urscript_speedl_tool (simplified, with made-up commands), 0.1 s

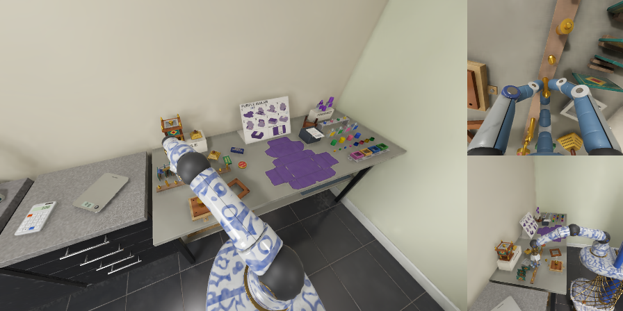R -287 710 541, 0 100 -1, -10 1 100, 10, tips 0 -11 148, 12 7 147, -12 7 148. Base. Camera 759, 0 70 71, 100 0 0

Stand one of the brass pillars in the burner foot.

speedl(in_tool([0.000, 0.000, 0.000, 0.00, 0.00, 0.00]), a=5)
rq_move(255)
set_thumb([0.000, 0.044, -0.016])
set_index([-0.063, -0.032, -0.027])
set_middle([0.064, -0.033, -0.026])
set_base([0.000, 0.000, 0.00])
